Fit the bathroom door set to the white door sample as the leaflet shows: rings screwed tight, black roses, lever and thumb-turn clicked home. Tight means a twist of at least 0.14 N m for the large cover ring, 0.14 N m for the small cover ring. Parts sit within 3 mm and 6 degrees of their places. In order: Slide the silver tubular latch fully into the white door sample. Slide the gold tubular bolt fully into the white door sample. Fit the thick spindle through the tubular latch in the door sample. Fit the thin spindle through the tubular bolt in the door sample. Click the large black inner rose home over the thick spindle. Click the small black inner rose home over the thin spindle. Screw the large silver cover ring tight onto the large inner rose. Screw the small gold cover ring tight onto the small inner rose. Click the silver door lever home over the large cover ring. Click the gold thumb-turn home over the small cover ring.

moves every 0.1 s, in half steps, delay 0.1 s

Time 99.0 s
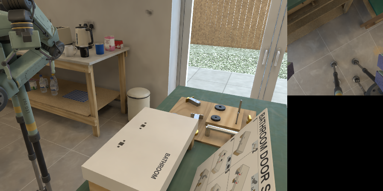C525 R402559420508598481416496446120e387552504

hold
R500494500
R500480500e500480500
R500464500e500464500
R500458500e500458500
R500460500e500460500
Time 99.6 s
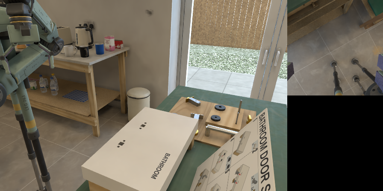C525 R402553420508598481416496446120e387547504

R500466500e500464502
R500482500
hold
hold
hold
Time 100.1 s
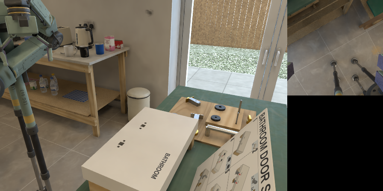C525 R402547420508598481416496446120e387541504

hold
R500500500
Re514508497
Re529516492
hold
hold
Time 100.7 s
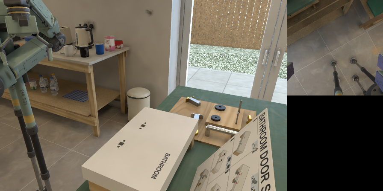C525 R402547420508598481416496446120e390542503

hold
hold
B501502502
B503506505
B505510508
B506514511
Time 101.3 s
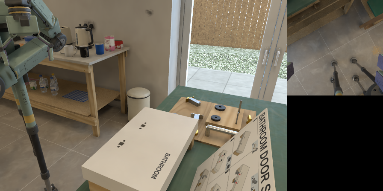C525 R404547420508598481416496445120e391543503

B508519514
B510523517
B511526520
B512529523
B513532526
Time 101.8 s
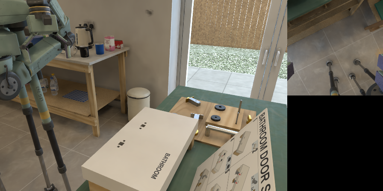C525 R418547429509598481420496441120e400543511

B515535528
B516538530
B517539531
B517541532
B518542533
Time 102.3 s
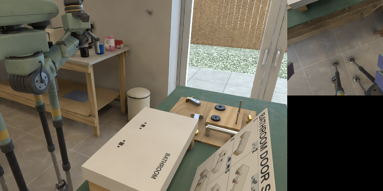C525 R442547448511598482427496432120e416543528

B518544534
B518544534
B518544534
B518543534
B518544534
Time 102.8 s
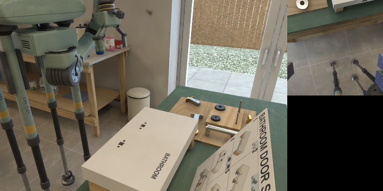C525 R468547473513598484436496423120e432543549

B518542533
B517540532
B516538530
B515536528
B514534526
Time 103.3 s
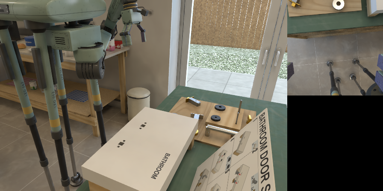C525 R490547501515598486446496416120e445543572

B513531525
B512527522
B510524519
B509521516
B507516513
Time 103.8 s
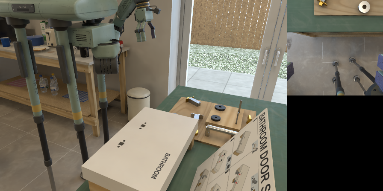C525 R504547522516598487454496411120e452543589

B505512510
B504508506
B502504503
hold
hold
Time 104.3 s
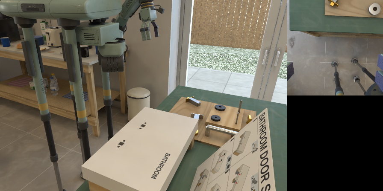C525 R508547531516598487457496410120e454543595

hold
hold
E498500
E483502
E456504
E423507
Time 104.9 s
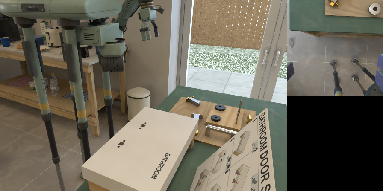C525 R508547531517598488457496410120e454543595

E392510
E368512
E354514
E349514
E357514
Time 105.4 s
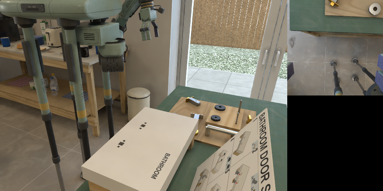C525 R508547531517598488457496410120e454543595

E375512
E403509
E437506
hold
hold
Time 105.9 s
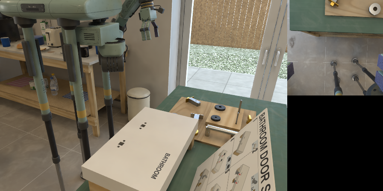C525 R508547531517598488457496410120e454543595

hold
hold
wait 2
R500498500500500500460
R502484497501502498460e490480493
R507474490502506497460e494468488
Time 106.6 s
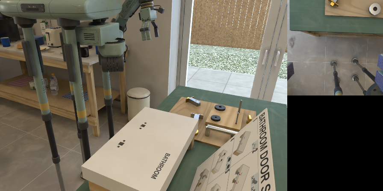C525 R508547531517598488457496410120e454542595

R514488478505512494460
R525514463506518489460
R535538446509526484460e532490497
R544554433514534481460e542486494
R549562424517538480460
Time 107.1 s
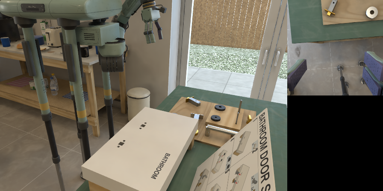C525 R513548522523597490444505417084e459537593

R552568419516542482465
R554570418515544484500e603500482
R554570418512544487500e608504475
R552570417509544492500e599500467
R552570417509544494500e601504461
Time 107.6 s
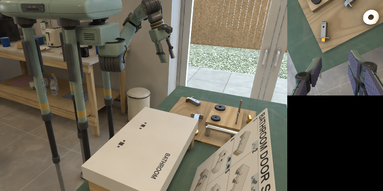C525 R529568498534594493417527450040e488534586

R552568417509544494500e610516452
R553570415511544498500e614522443
R551568418512542507500e620542432
R551570418515544514500e617546420
R552572417517546520500e606536407
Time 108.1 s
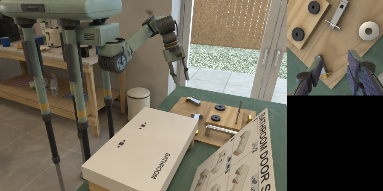C525 R542585478531595490405529486040e513539573

R550570420518542526500e592530399
R545566426516540529500
R538558439513534527500
R525550459509524519500e535518439
R513542480504512508500e514506471
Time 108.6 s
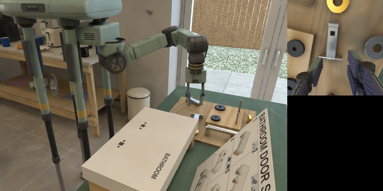C525 R554603457504600498404504527040e537548547

R505522494
R501508498
hold
hold
R502512504500500500500
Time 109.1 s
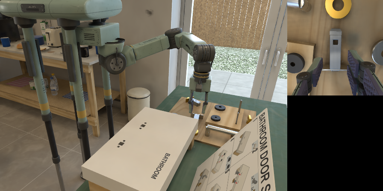C525 R556609455500600500405500532040e539549543

R502528507
R501540506
R499540502
R500536500
R500528500
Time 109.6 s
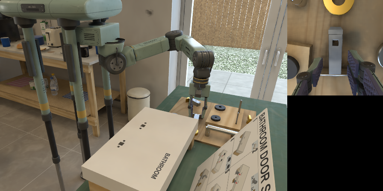C525 R556617456500600500405500532040e539553545

R500514500
hold
R500500500
R500500500500502500469
hold
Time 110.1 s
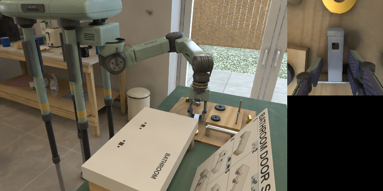C525 R556621456500600500405500532040e540555544

hold
hold
hold
hold
hold
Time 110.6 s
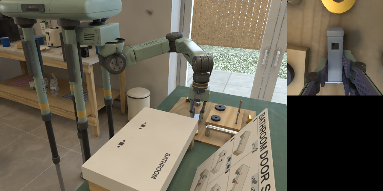C525 R556621456500600500405500533022e540555544

hold
hold
hold
R500476500
R500450500500498500500
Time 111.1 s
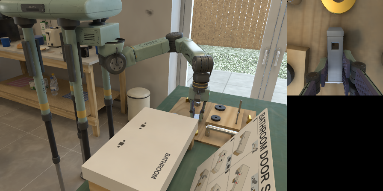C525 R556619456500600500405500533021e539554545

R498420499
R492402494498496496500
R473402483491486488500
R456416472488476483500
R450444470486474482500e492478501
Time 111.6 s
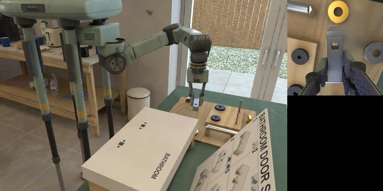C525 R552597453507600496403507524021e536544545

R456472472485476484500e503508502
R459484472484478485500e503504500
R455486469482476487500
R437482461478468489500e504488478
R418476449474460491500e514490458
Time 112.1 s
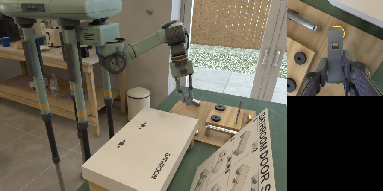C525 R539590445524596484403524498021e535540544

R406474443473454500500e525500429
R399472438472450507500e524492413
R399472438475450514500e522494397
R396472438480450517500e512480390
R398472439481450516500e500478376
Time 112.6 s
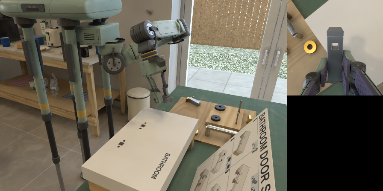C525 R512582428530592474414514451021e540537524

R398472439484450511500e487472366
R400474441487450508500e470470356
R406476445490452503500e453462365
R422488454492460501500e454480384
R445504467493470500500e466496415
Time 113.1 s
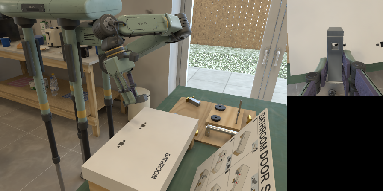C525 R484575412536591479447501415021e532528481

R467524481496482499500e479504447
R484534491497492500500
R495524496499498502500
R500506500
hold
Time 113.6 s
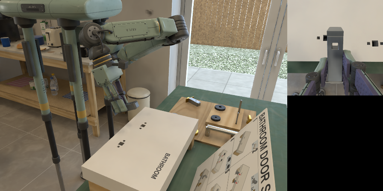C525 R479581409538591480455499411021e529529474

hold
R493506510504500508500
R483512520510500517500
R471518529515500526500
R465522534518500533500
R464526535518500533500
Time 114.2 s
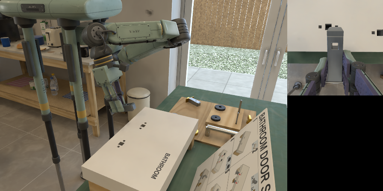C525 R475583413526596487455500411021e532533474

R468528533516500532500
R473542527514500525500
R483554520510500517500e518552499
R491558508506500509500
R500552500
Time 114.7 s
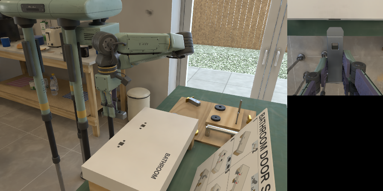C525 R467594421501600500454500411021e538546475

R509538494
R518520493
R514506495
hold
R501498498
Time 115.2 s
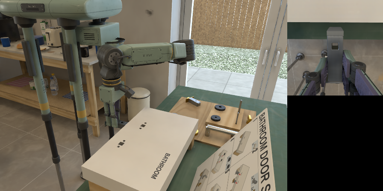C525 R470603420500600501454500411021e540551476

hold
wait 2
R501498498
R505498496
R509500494
R511500496499500502500
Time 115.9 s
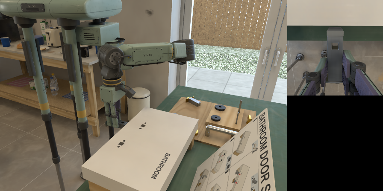C525 R471603419500600501454501411021e540551476

R511500496
R509498494
R509500494
R509500494
R511500496
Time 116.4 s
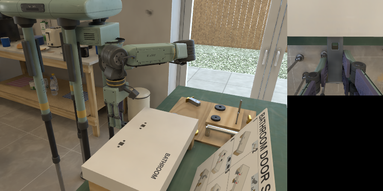C525 R473603418499600500454500411021e540552478

R512500494
R511500496
R509500494
R509500494
R509500494
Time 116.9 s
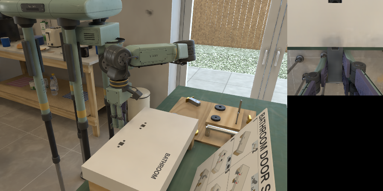C525 R476603416499600500454500411021e541552479

R511500496
R508500496
hold
hold
R500500500500500500510
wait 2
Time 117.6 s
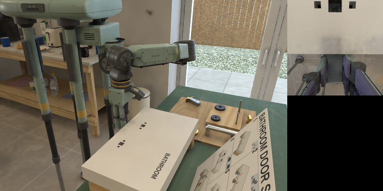C525 R478603415499600500454500411021e541552479

hold
hold
hold
hold
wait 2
R499488502
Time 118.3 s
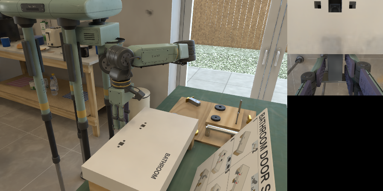C525 R478603415499600500454500411031e541552479

R499468502500500500476e495490496
R492462504498500496500
R482472511496500489500
R466488522491500478500
R452504531485500469500
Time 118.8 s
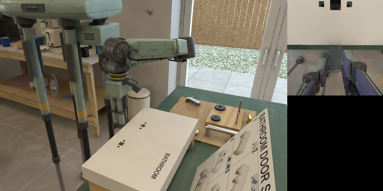C525 R476596417503600498454500411019e540548478

R445512534482500464500
R450514530484500468500e446442448
R462524524489500477500e454464451
R476538515494500485500e473498455
R495538504e495528469
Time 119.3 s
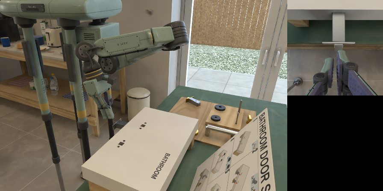C525 R463601425532593484455501411005e527533465

R508528496e511540486
R518514493e513530502
R524506488e516518515
R529500484e516510519
R531502485
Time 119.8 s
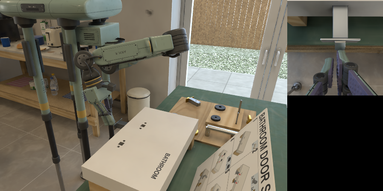C525 R466606423533593484455501411005e531540465

R528500486
R528500486
R527500487498500499500
R524500488
R516500492
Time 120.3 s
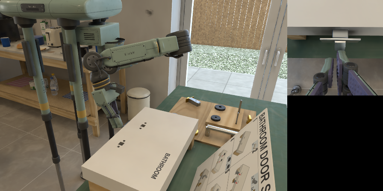C525 R473606420533593484455501411005e534541470

R505500496
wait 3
R501500498
R504500498
R505498496
R500500500
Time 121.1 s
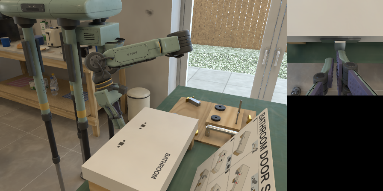C525 R475606419533593484454501411005e534542471

hold
hold
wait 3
R500496500500500500535
R497476500
R496452502
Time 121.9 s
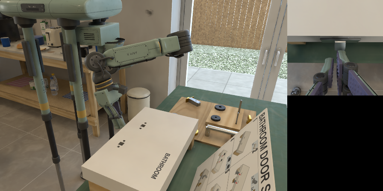C525 R475606419533593484455501411006e534541471

R498426509
R505412516500502500500
R527426525499506502500e516490552
R549446534499510502500e534514572
R557474537499510502500
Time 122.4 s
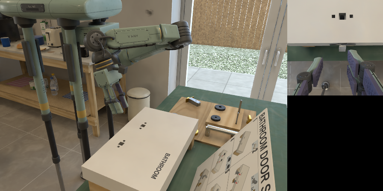C525 R477587422532593482453499412040e535535479

R555494533499508502500e527514585
R549506529500508500500e517502585
R545508526500508500500e514510575
R560510537500508500500e515518598
R579516551501510498500e510528627
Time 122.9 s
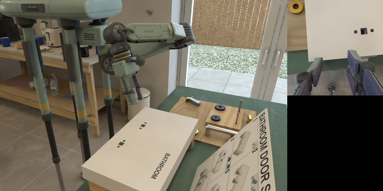C525 R491584431529593478445498416040e542539501

R591518565504512498500e500536644
R596518571505514496500e484536652
R594518575508512493500e473538637
R592518581512512491500e465542624
R592518583513512492500e449524622
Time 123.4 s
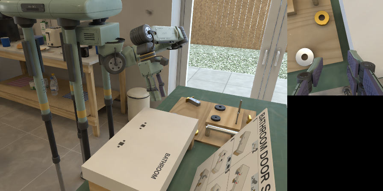C525 R515589448529593478436502423040e540549539

R592518583513512492500e442522612
R588518583512512497500
R586520586515512504500
R584522592518514513500e450526565
R580522594519516519500e448500556
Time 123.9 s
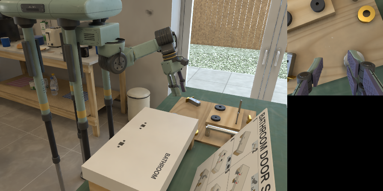C525 R540594472529594485427512432040e526560568

R574522595518516526500e463496537
R566524589517514530500e475474517
R554540572513512527500e486482509
R536554552510508517500
R521556528506506509500
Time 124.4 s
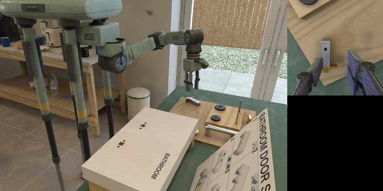C525 R559602496504600497417502444040e517558577

R508546509
R500526500
hold
hold
hold
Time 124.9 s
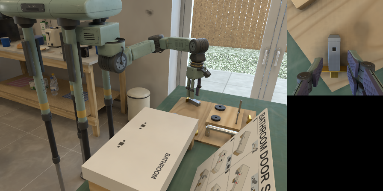C525 R562612500500600499415500447040e517563578

R502518501502500501500
R502538501
R502544501502498501500
R500536503
R499520502
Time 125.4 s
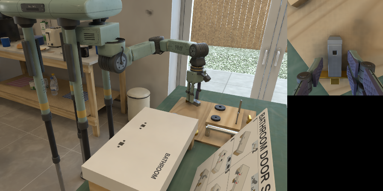C525 R562618500499600500416500446040e517565578

hold
R500500500
R500500500500500500469
hold
hold
